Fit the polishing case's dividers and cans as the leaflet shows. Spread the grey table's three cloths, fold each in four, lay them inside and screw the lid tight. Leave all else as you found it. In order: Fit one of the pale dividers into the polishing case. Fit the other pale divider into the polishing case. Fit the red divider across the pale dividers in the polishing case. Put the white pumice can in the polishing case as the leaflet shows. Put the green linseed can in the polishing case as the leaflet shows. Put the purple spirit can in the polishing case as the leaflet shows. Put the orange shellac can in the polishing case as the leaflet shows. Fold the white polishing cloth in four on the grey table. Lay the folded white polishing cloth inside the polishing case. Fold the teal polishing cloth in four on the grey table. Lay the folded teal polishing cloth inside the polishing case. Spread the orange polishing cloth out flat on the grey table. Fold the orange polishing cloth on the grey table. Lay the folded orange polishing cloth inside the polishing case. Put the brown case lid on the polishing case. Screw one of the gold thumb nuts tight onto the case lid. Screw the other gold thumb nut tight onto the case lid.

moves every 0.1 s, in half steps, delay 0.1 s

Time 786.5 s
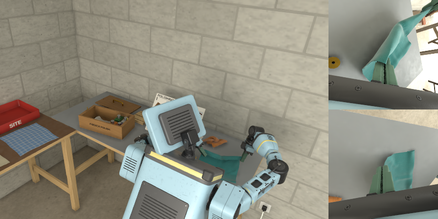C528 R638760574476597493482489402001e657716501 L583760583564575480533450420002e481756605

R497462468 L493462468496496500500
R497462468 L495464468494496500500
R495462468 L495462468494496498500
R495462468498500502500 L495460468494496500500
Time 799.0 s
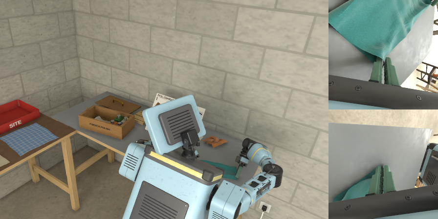C528 R629780558464580452480443420002e654728507 L573780570549577459529441425007e475766600

R500500500500500500507
hold
hold
R502500500500500500497
hold
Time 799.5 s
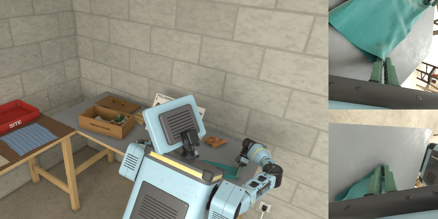C528 R629780558464580452480443420008e654728507 L573780570549577459529441425007e475766600

hold
R500500502500500500507
hold
R498500500
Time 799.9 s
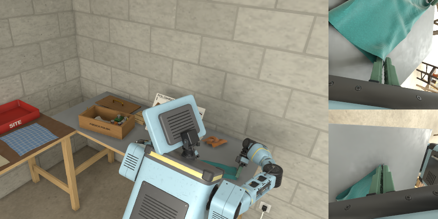C528 R629780558464580452480443420008e654728507 L573780570549577459529441425007e475766600

hold
R500500500500500500505 L500500500500500500506
hold
hold
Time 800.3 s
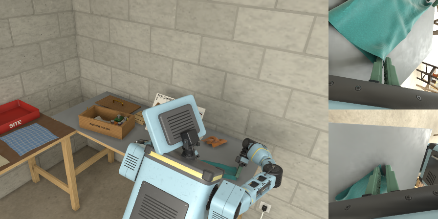C528 R629780558464580452479443420013e654728507 L573780570549577459529441425012e475766600

hold
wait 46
R502500500500500500503 L500504500500500502504
R504500498 L496502500
R508500498500500500504e502494496 L492502500500500500503
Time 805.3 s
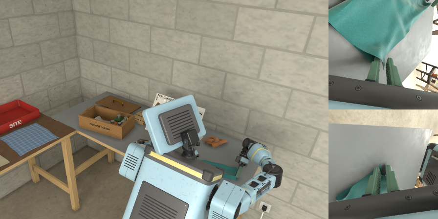C528 R629780558464580452479443420016e654728507 L573779570549577459529441425016e475765601

R512498496e502490498 L488502498500500500500
R516496494 L484502494
R520494495 L482498494
R520492495502500500505 L482494494500500500505
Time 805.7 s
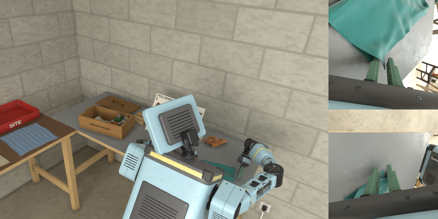C528 R633779557464580452479443420017e655726506 L570779569549577459529441425017e472765600

R514484494504500498500 L484486496
R510478494506500496507 L486478500500500500507
R506468496510500496500 L490466504
R500462498514500496508 L496458506500500500508
